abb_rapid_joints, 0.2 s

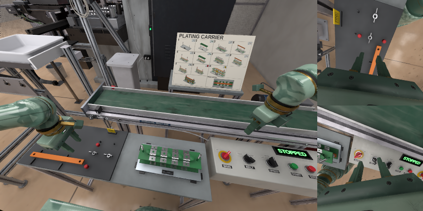R joints 106 61 -103 111 -119 100 -14, 445 -302 994, 0 0 -100, 54 -84 0, 41. L joints 92 92 -105 131 103 -88 -22, 305 393 916, 0 -1 -100, -100 -2 0, 36. Torso joints 337. Base. Head 9 46. Camera 146 13 1374, 69 11 -72, 16 -99 0
T_ROB_R: MoveAbsJ [105.5,61.2,-103.3,111.3,-118.8,100.0,-13.9], vmax, fine, tool0;
T_ROB_R: g_MoveTo 40.9;
T_ROB_L: MoveAbsJ [91.5,92.4,-104.9,131.5,102.9,-88.5,-22.3], vmax, fine, tool0;
T_ROB_L: g_MoveTo 36.0;
Set_torso [336.7];
Set_base [0.0,0.0,0.0];
Set_head [9.3,45.9];

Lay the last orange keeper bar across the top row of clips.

T_ROB_R: MoveAbsJ [105.9,61.3,-103.2,111.4,-118.8,100.3,-14.0], vmax, fine, tool0;
T_ROB_L: MoveAbsJ [90.3,99.6,-105.2,124.9,102.8,-84.8,-37.2], vmax, fine, tool0;
Set_torso [334.7];
Set_base [0.2,-0.2,0.0];
